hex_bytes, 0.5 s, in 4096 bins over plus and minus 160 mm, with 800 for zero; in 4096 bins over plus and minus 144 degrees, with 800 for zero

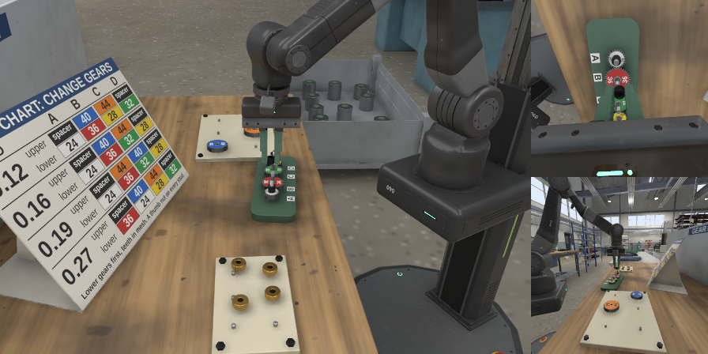R 13 434 823, 0 100 -1, -100 0 0, 14. Camera 529, 0 50 86, 100 0 0

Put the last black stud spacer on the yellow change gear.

3AB79B8648007FF824ECE
